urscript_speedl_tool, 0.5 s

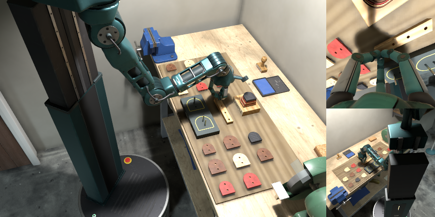R 240 966 927, 0 100 0, -69 0 -72, 2, tips 0 -9 151, 9 5 151, -8 5 152. Base. Camera 1870, -1 75 66, 100 1 0

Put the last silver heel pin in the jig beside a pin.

speedl(in_tool([0.000, 0.000, -0.033, 0.00, 0.00, 0.00]), a=5)
rq_move(255)
set_thumb([0.000, 0.008, -0.005])
set_index([-0.011, -0.007, -0.008])
set_middle([0.011, -0.007, -0.008])
set_base([0.000, 0.000, 0.000])
